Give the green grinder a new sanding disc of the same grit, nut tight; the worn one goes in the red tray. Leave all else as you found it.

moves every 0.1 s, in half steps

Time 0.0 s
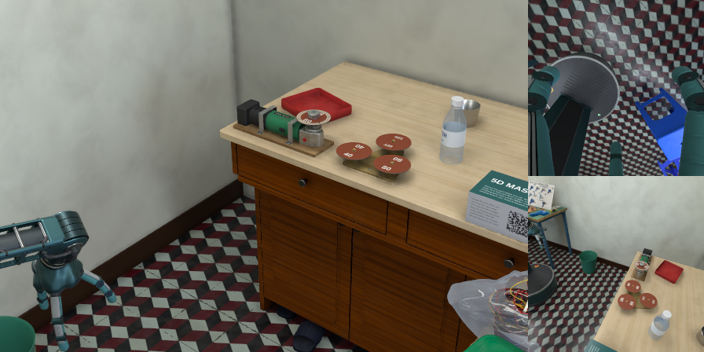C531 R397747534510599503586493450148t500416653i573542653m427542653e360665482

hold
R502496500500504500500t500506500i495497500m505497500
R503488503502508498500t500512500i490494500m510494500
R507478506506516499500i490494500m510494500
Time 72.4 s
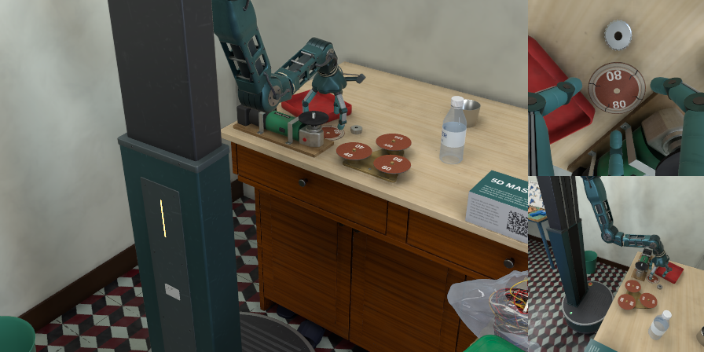C531 R542737731500600500452500412097t500443653i550529653m450529652e494684663

hold
hold
R500516500
R500532498
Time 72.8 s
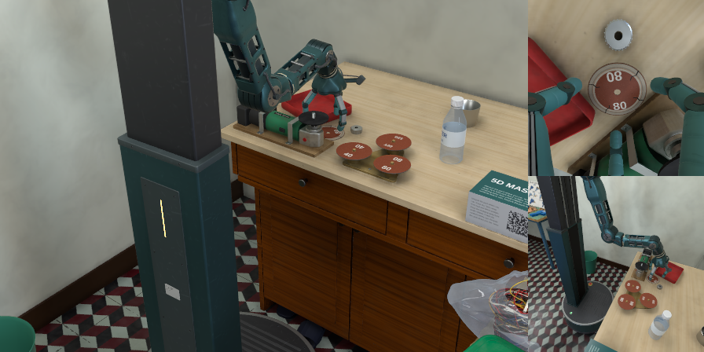C531 R542740731500600500452500412097t500443653i550529653m450529652e494684663

R498536498
R500528500
R500522500500500500500
R500518500
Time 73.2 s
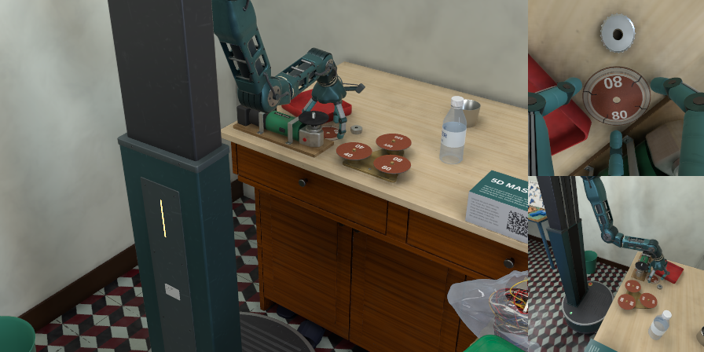C531 R542745731500600500452500412097t500443653i550529653m450529652e494684663

hold
hold
hold
R500500500t500505500i496498500m504498500
hold
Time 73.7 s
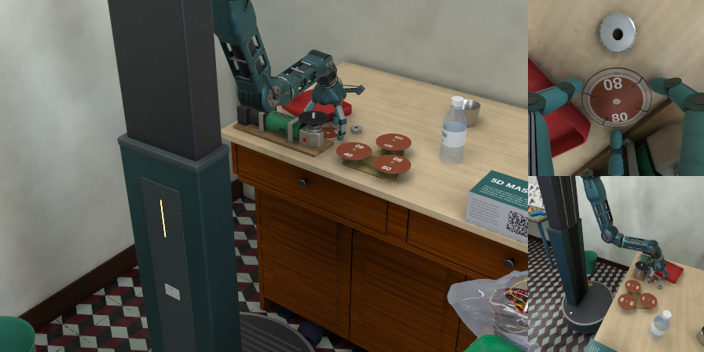C531 R542746731500600500452500412094t500445653i548528653m452528652e494684663

Ri496498500m504498500
Rt500504500i496498500m504498500
Rt500504500i496498500m504498500
Rt500505500i496498500m504498500
Rt500505500i496498500m504498500
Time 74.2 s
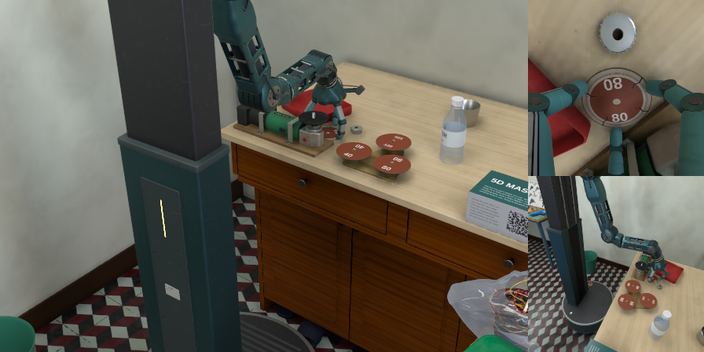C531 R542746731500600500452500412082t500451653i543525653m457525652e494684663

Rt500505500i496497500m504497500
Rt500505500i496497500m504497500
Rt500505500i496497500m504497500
Rt500502500i498499500m502499500
Rt500506499i493496499m507496499
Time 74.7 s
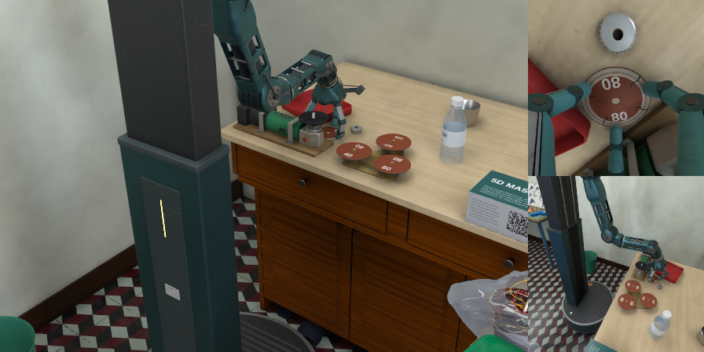C531 R542746731500600500452500412075t500456653i541523653m459523653e494684663

hold
hold
hold
hold
R500498500
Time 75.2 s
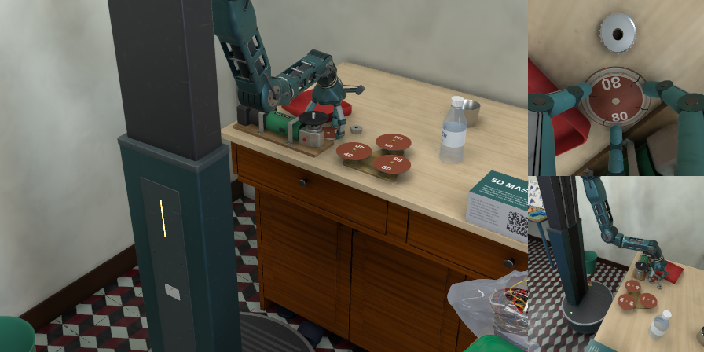C531 R542746731500600500452500412075t500456653i541523653m460523653e494684663

hold
hold
hold
R500498500
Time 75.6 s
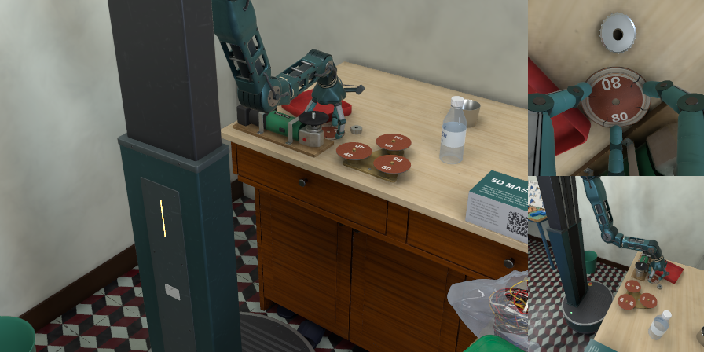C531 R542746731500600500452500412075t500456653i541523653m460523653e494684663

R500496500
R500496500
R500496500
R500494500
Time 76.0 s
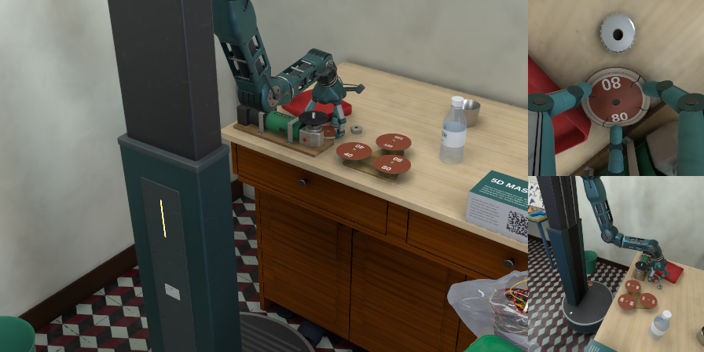C531 R542745731500600500452500412075t500456653i541523653m460523653e494684663

R500492500
hold
hold
hold
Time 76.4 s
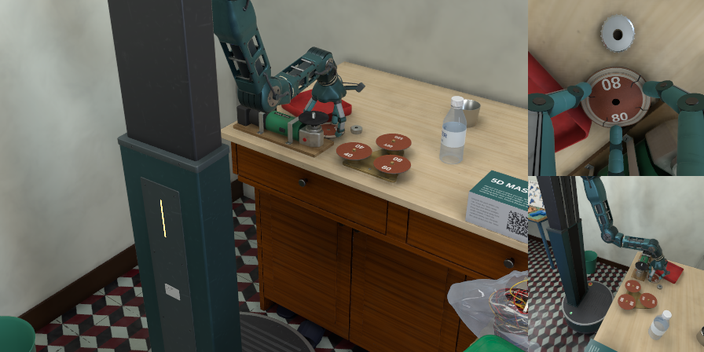C531 R542744731500600500452500412075t500456653i541523653m460523653e494684663

R500486500
R500472500
R500458500
R500454502
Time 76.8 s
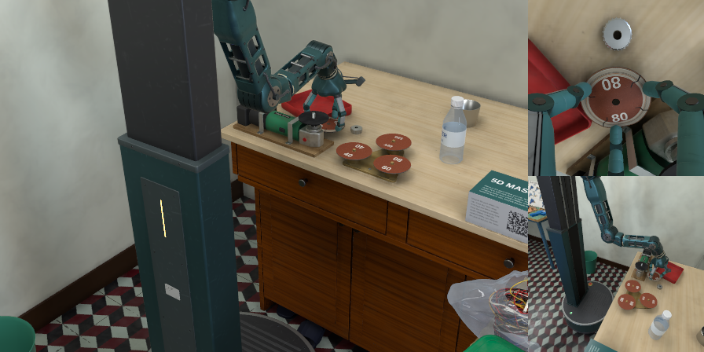C531 R542738731500600500452500412075t500456653i541523653m460523653e494684662

R498456510500496500500
R495466521502494498500
R494476538505490497500
R491486551507486495500
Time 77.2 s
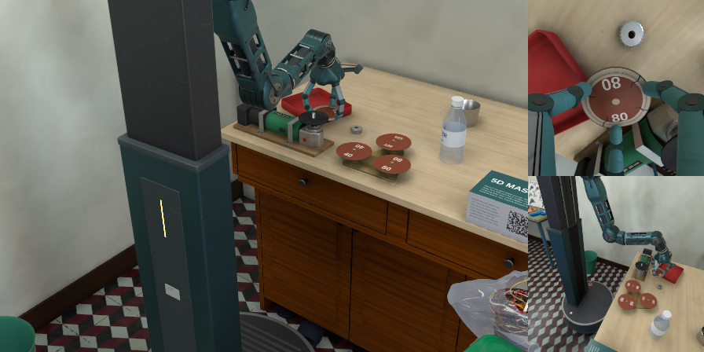C531 R541731736502600503457503410075t500456653i541523653m460523653e495683665

R491492561509482496500
R488496565510482494500
R489496569510482494500
R487500569507482495500
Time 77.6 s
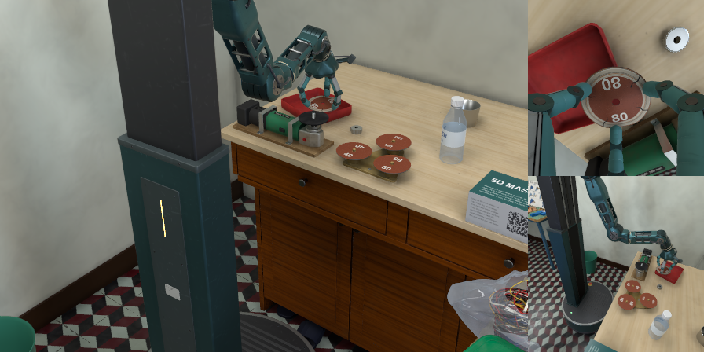C531 R539731750505599509469510405075t500456653i541523653m460523653e496681671

R489500569507482495500
R490502565507484495500
R490504557507486495500
R492504547505490497500
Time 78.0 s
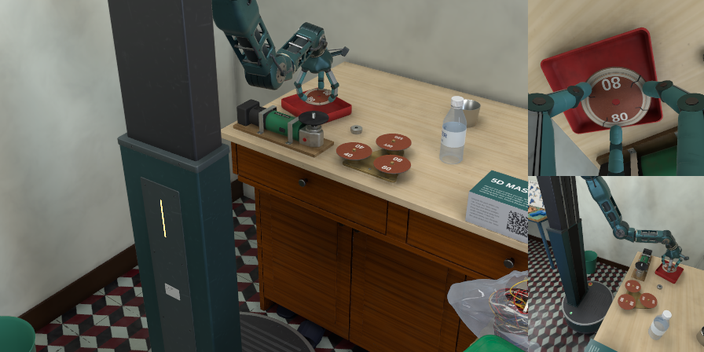C531 R536731763506599513480515403075t500456653i541523653m460523653e498677679

R495502534505492497500
R497500524
hold
R499500504500498500500
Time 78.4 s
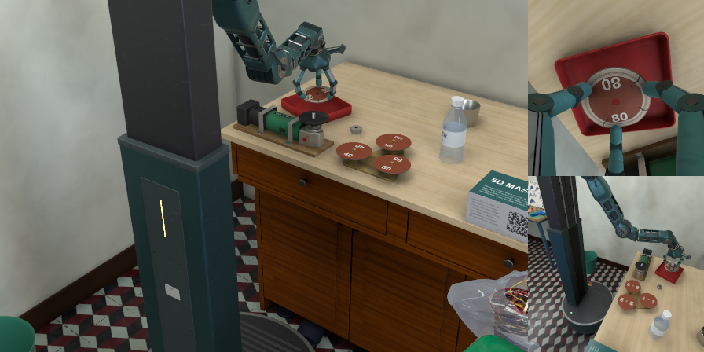C531 R536732767507599515482516403075t500456653i541523653m460523653e499674682

hold
hold
R503502503498498502500
R505506505493494503500
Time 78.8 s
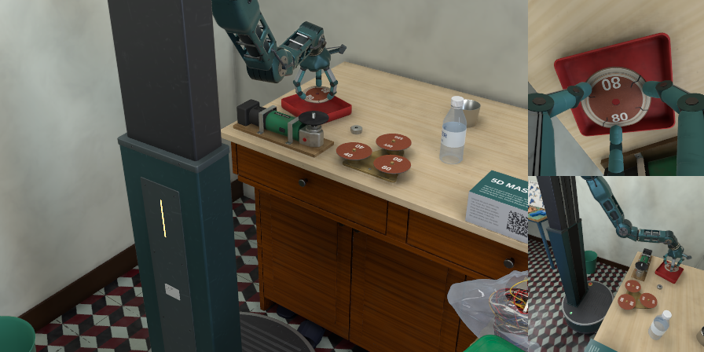C531 R536732767506599514484515402075t500456653i541523653m460523653e499674683

R510510510487490505500
R512512513484486507500
R513512515484486507500
R510512510487488505500
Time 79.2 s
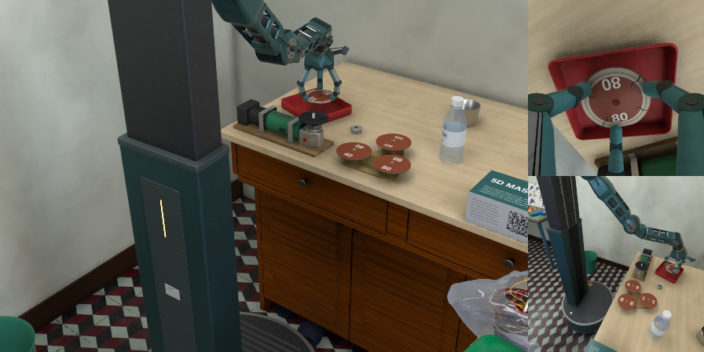C531 R538735770501600504493504400075t500456653i541523653m460523653e505665692

R507510508491492504500
R503508503493496503500
R502504500
R500502500
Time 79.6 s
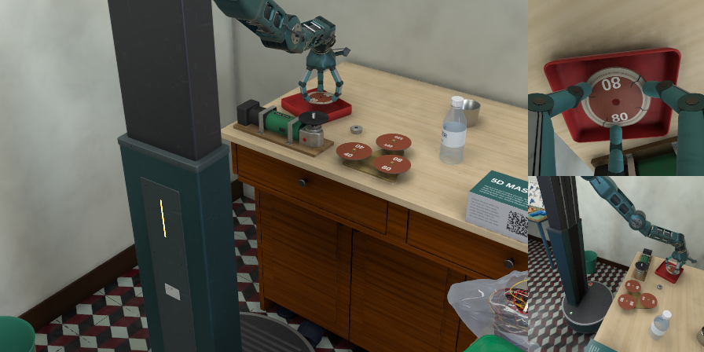C531 R539736770500600500495500400075t500456653i541523653m460523653e508658697

hold
hold
hold
R500510500e500512500
R500526500e500526500
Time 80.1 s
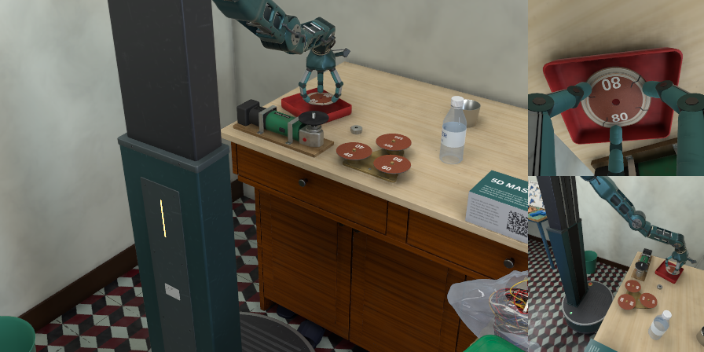C531 R539738770500600500495500400075t500456653i541523653m460523653e508659697

R500540500e500540500
R500542500e500544500
R500532500e500536498
R500516500e500518500
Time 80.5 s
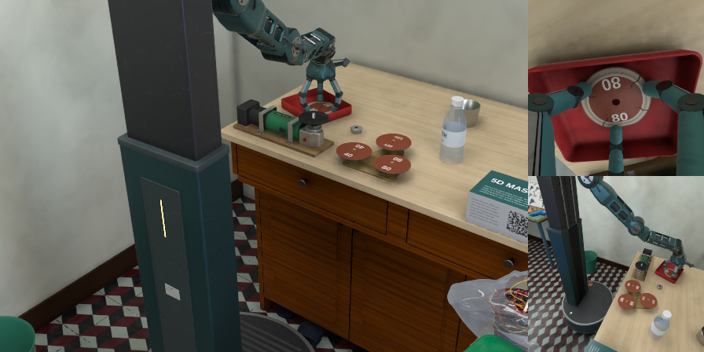C531 R539745770500600500495500400075t500456653i541523653m460523653e508667697

hold
hold
R500500500t500505499m506497499
Rt500499500i498499500m501499500
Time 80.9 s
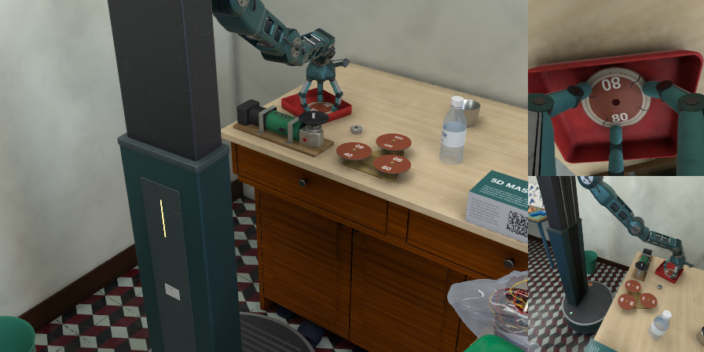C531 R539745770500600500495500400075t500456653i541523653m460523653e508667697

Rt500489500i507504500m493504500
Rt500482500i513508500m487508500
Rt500483500i514508500m486508500
Rt500490499
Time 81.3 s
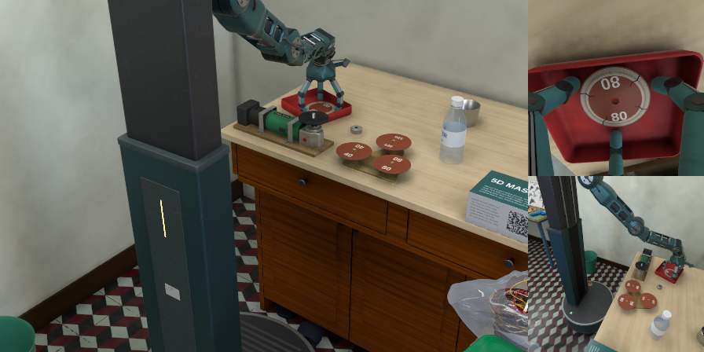C531 R539745770500600500495500400104t500439653i552530653m448530653e508667697

Ri504502499
hold
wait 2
R500496500
R500482500e500482500
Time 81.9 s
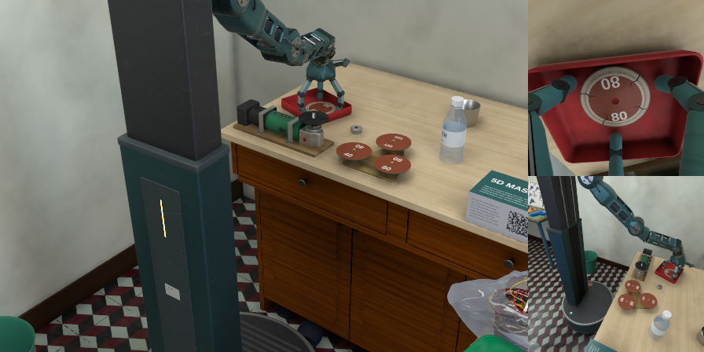C531 R539745770500600500495500400109t500437652i554531652m446531653e508667697

R500466500e500464500
R500456500e500454500
R498462498e500458500
R500474498e500472500
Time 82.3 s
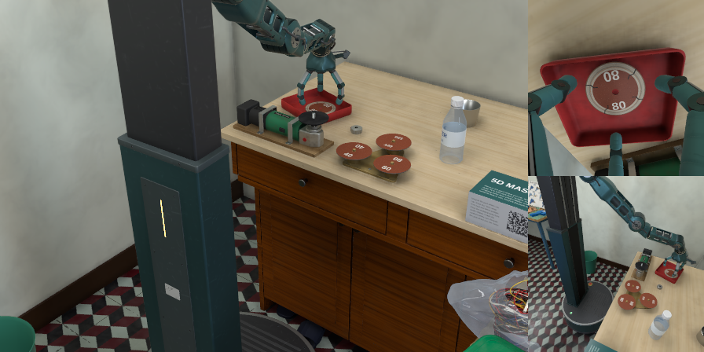C531 R539737770500600500495500400109t500437652i554531652m446531653e508660697

R500490500
hold
hold
hold
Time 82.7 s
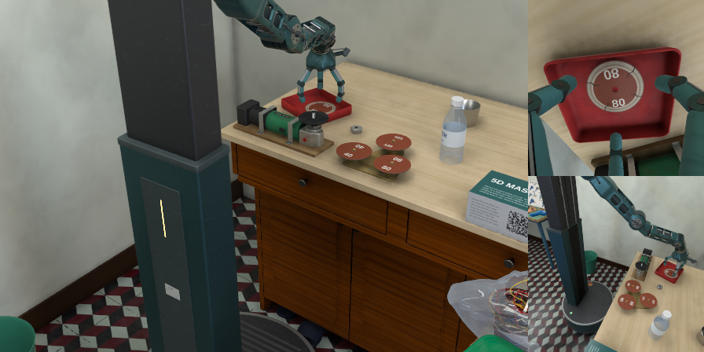C531 R539736770500600500495500400109t500437652i554531652m446531653e508658697

hold
R500482498
R504464493502500498500
R509452475507504495500
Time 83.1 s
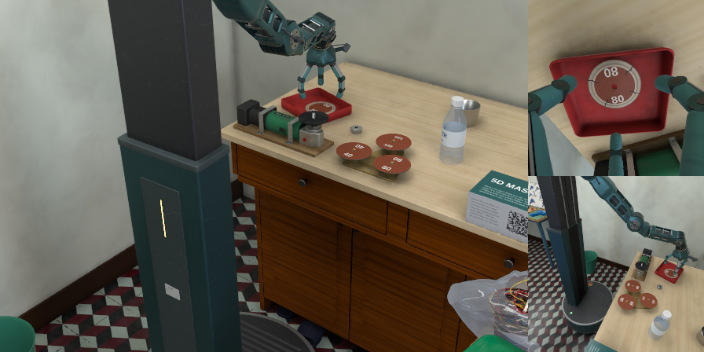C531 R539731769501600501495501400109t500437652i554531652m446531653e507661695

R511452457512508492500
R518452438515510487500
R523454421520514484500
R526456408522516484500
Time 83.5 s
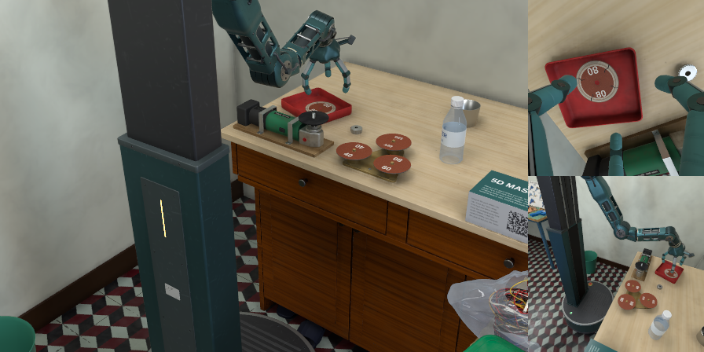C531 R544722757510599513487515402109t500437652i554531652m446531653e501675679

R529458398524516485500
R531462394522518484500
R534470393519518486500
R536478391515520489500
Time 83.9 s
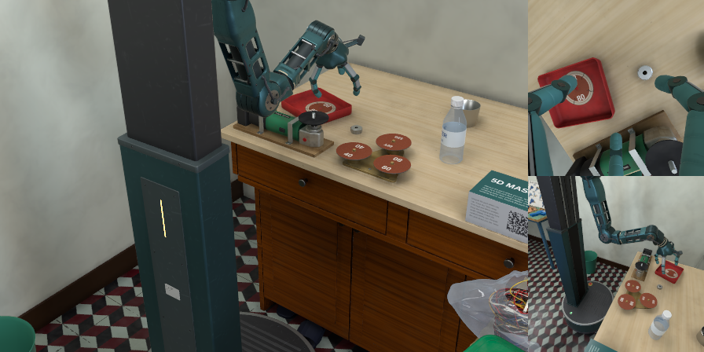C531 R550714736522594526478531408109t500437652i554531652m446531653e493685659

R537488389510520492500
R536496391508520493500
R536504391503520495500
R536512391498520498500
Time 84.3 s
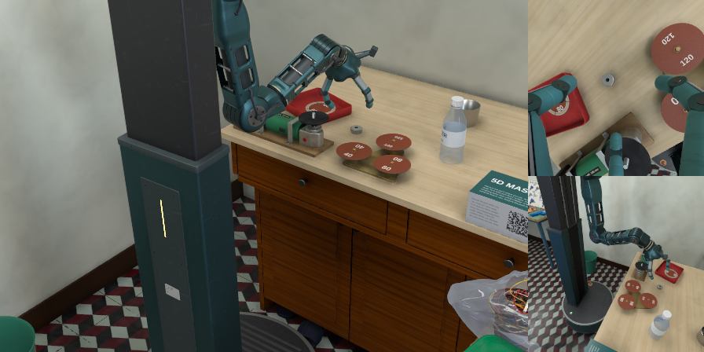C531 R558713713530591527467537413109t500437652i554531652m446531653e486688646

R534516393494520499500
R536518393494520499500
R536518393494520499500
R536518393494520499500
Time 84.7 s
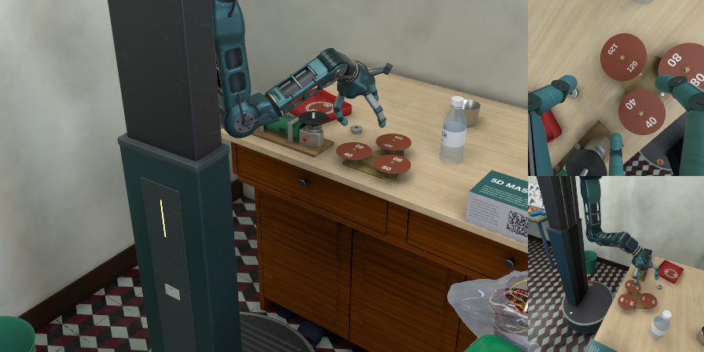C531 R565717694533592521456535417109t500437652i554531652m446531653e481689641

R536518393495520497500
R532518399495520497500
R528516410497518497500
R524512429497514497500
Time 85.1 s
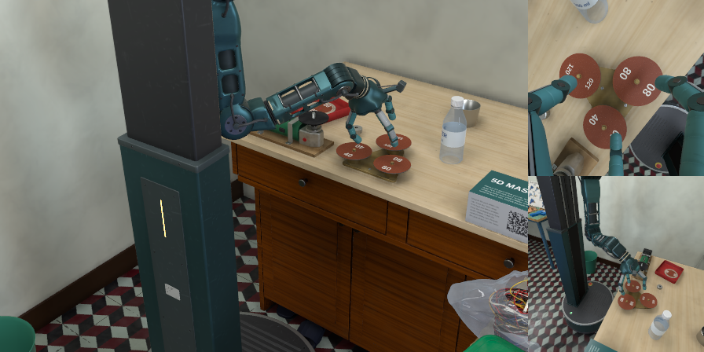C531 R572720673537592514446533423109t500437652i554531652m446531653e478689640

R517508449497510497500
R510506472498506500500
R505502487
hold
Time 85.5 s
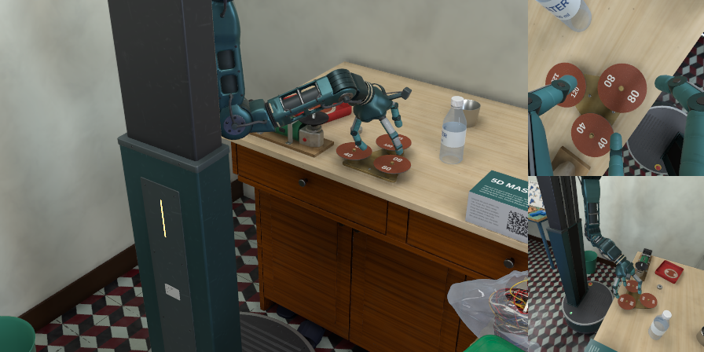C531 R575721666538592511443533425109t500437652i554531652m446531653e478689639

hold
hold
R502502502497498503500
R506506501494494509500
R510512502492490517500
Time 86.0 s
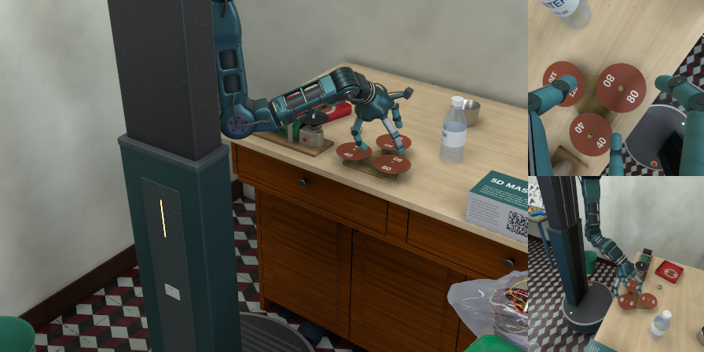C531 R575722666534593509444529422109t500437652i554531652m446531653e481689640

R512516501489486522500
R516518501488484526500
R516518501488482528500
R514518501490482528500
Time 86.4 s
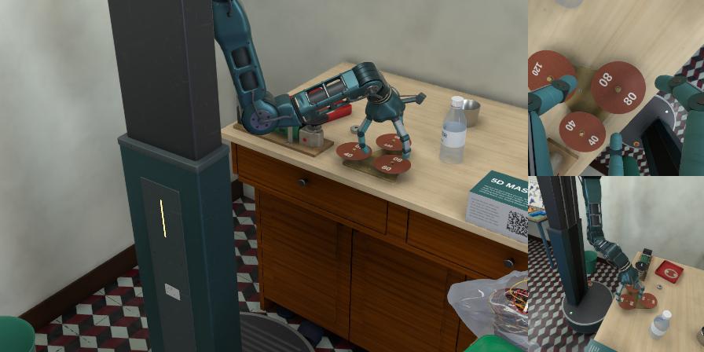C531 R578726666516599504449512415109t500437652i554531652m446531653e494687641

R514518501490484526500
R512522501493486523500
R508528500494490517500
R504532499498494510500
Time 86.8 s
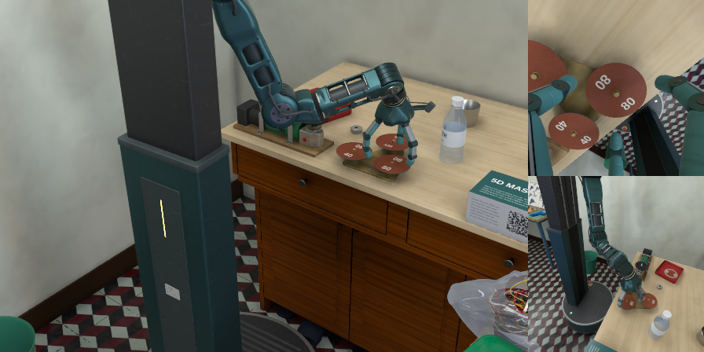C531 R579731666501600500456500410109t500437652i554531652m446531653e506684643

R502530500
R500526500
R498520500500500500500
R498512500
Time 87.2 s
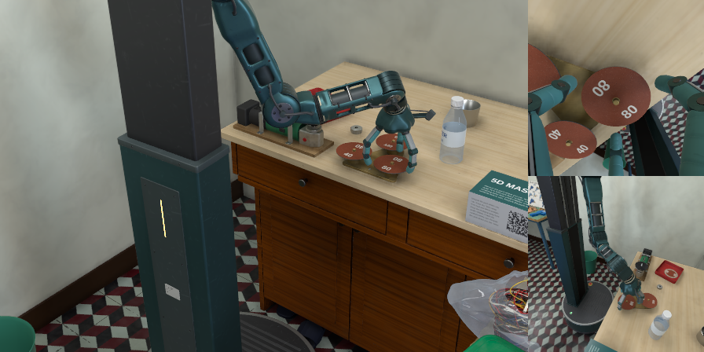C531 R579736666500600500457500410109t500437652i554531652m446531653e506684643

R500504500
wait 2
Rt500506500i497498500m502499499
Rt500508500i495497500m504498499
Rm504498500
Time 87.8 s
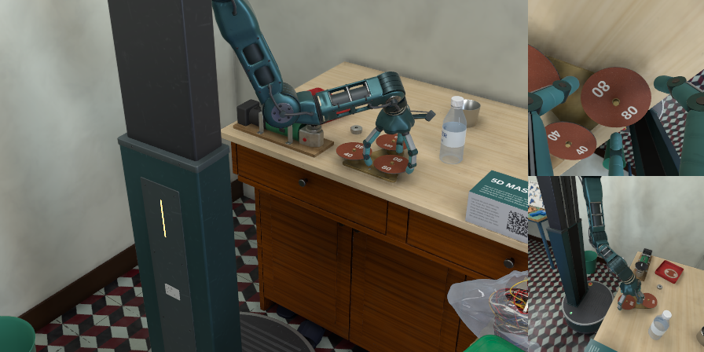C531 R579736666500600500457500410103t500441652i552530652m447530652e506684643

Rt500502500i495497500m505497500
Ri495497500m505497500
Ri495497500
Rt500501500i495497500m505497500
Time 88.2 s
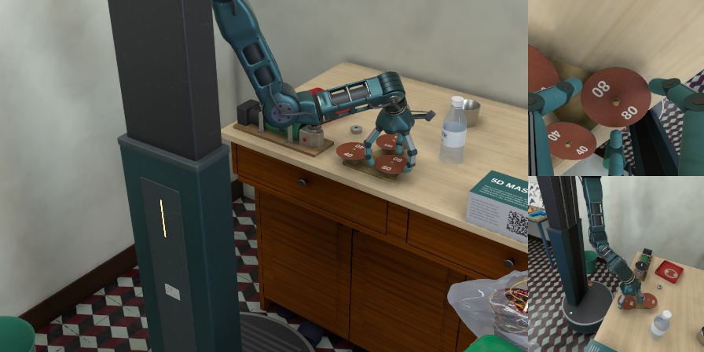C531 R579736666500600500457500410093t500444652i547527652m453527652e506684643

Rt500503500i495497500m505497500
Rt500504500i496497500
Rt500505500i496497500m504497500
Rt500505500i496498500m504498500
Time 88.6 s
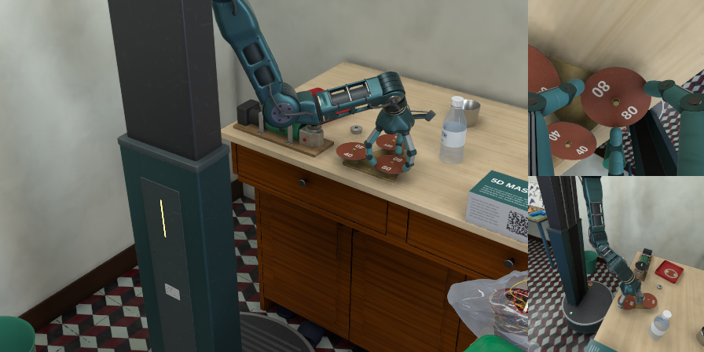C531 R579736666500600500457500410083t500447652i542524652m457525652e506684643

Rt500505500i496498500m504498500
Rt500505500i496498500m504498500
Rt500505500i500500501m500500501
Rt500505500i501500500m499501500
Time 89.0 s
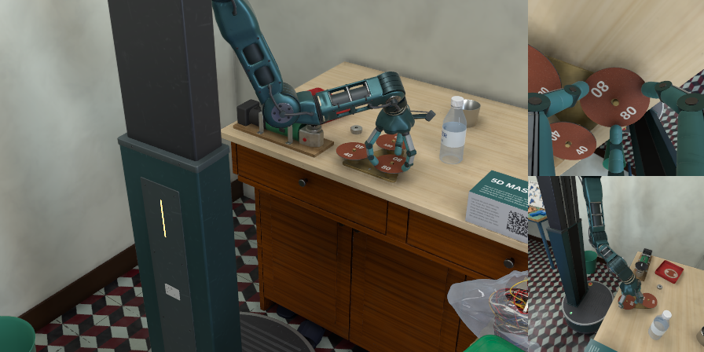C531 R579736666500600500457500410074t500453652i539523653m461523652e506684643

Rt500505500
Rt500505500
Rt500505500
Rt500501500i497498500m503499500
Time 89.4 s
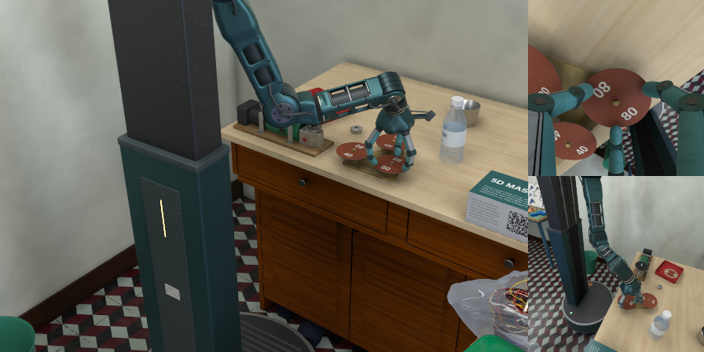C531 R579736666500600500457500410073t500459652i540523652m459524652e506684643

Rt500504499i492496499m507496499
Rt500502500i498499500m502499500
Rt500505500i501500500m504498500
Rm504498501
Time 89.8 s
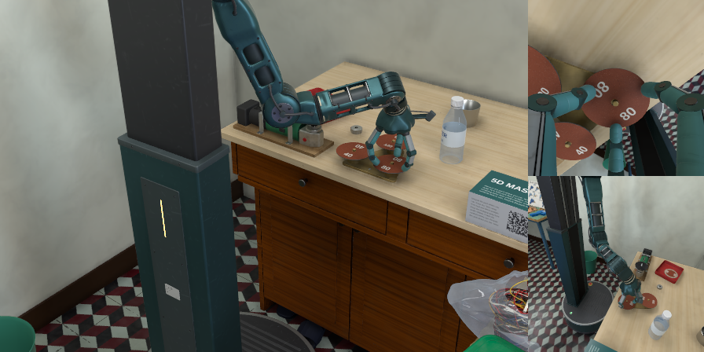C531 R580736666500600500457500410067t500463652i539522653m463521652e506684643

Rt500504500
Rt500504500m504498500
R500498500t500504500m504497500
Rt500504500m505497500
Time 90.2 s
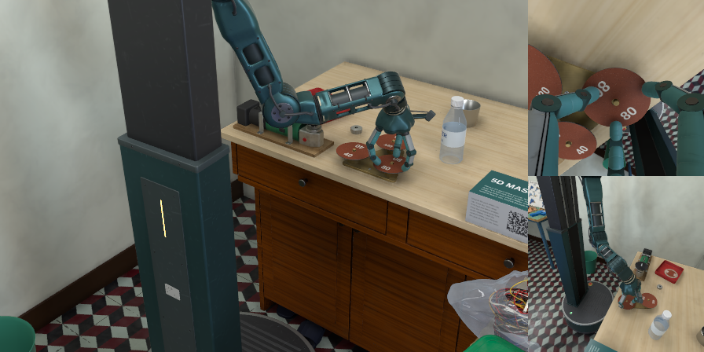C531 R579736666500600500457500410060t500468652i540523653m468519652e506684643

R500498500t500504500
R500496500t500504500m504497500
Rt500504500m505497500
R500496500t500504500
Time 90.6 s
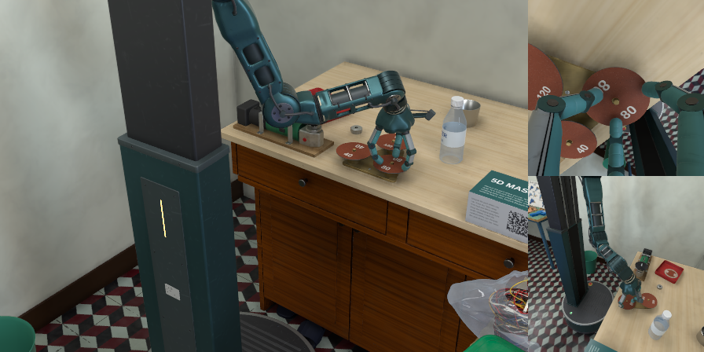C531 R579736666500600500457500410053t500472652i540523653m473516653e506684643

Rt500504500m504497500
Rt500504500m505497500
Rt500504500
Rt500504500m505497500
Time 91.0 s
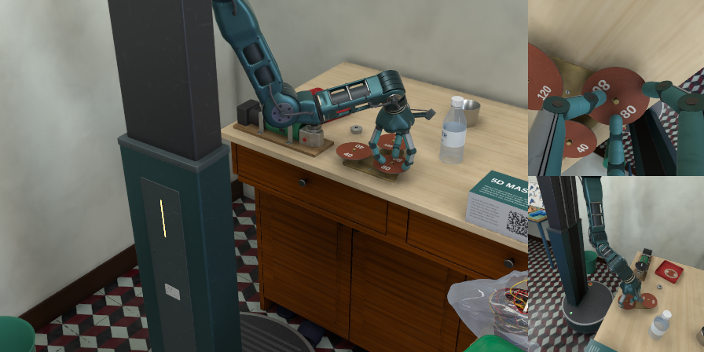C531 R579735666500600500457500410046t500477652i540523653m478513653e506684643

Rt500504500m505497500
Rt500504500m505497500
Rt500504500m505497500
Rt500504500m505497500
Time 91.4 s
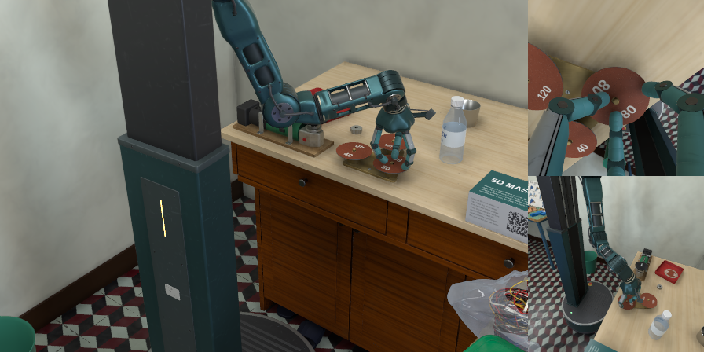C531 R579735666500600500457500410039t500482652i540523653m483510653e506684643

Rt500487500i487492500m490506500
Rt500480501i492495500m484509500
Rt500476500i498499500m479512500
Rt500480500i509505500m481511500
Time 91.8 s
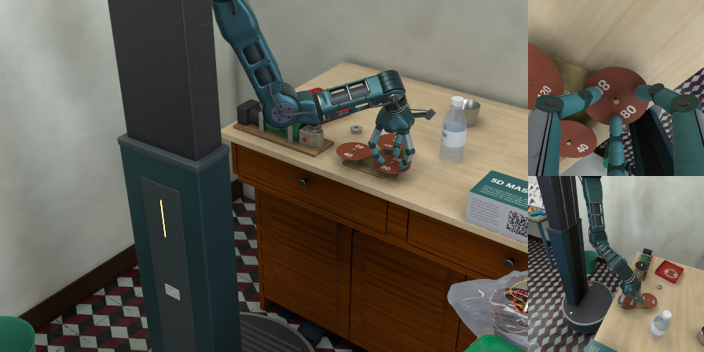C531 R579735666500600500457500410052t500465653i532519653m472516653e506684643

Rt500482500i514508500m482510500
Rt500482500i516509500m483510500
hold
Rm493504499
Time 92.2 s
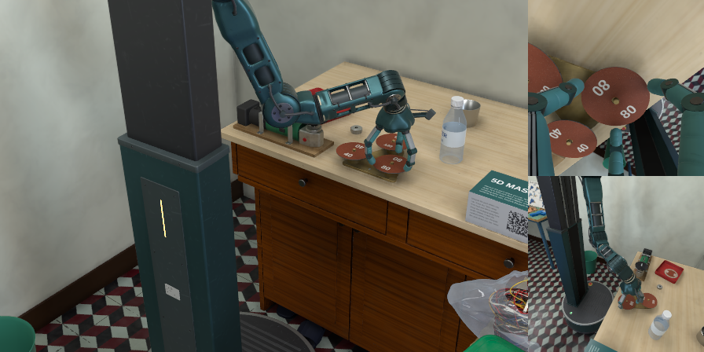C531 R579735666500600500457500410094t500444653i548528653m452528653e506684643

hold
hold
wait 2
R500504500
R500508502
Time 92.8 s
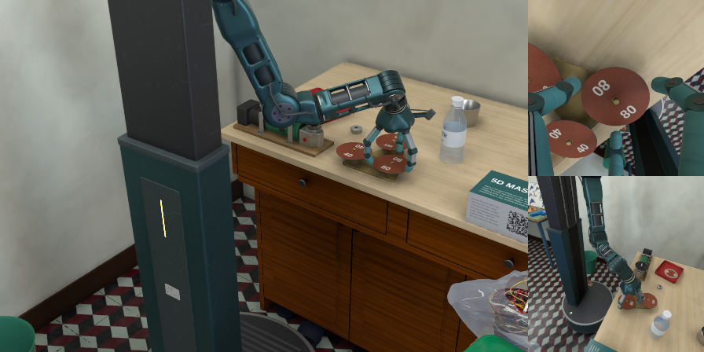C531 R579736666500600500457500410100t500442653i551529653m450529652e506684643

R500508502
hold
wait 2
Rt500505500i496498500m505497500
hold
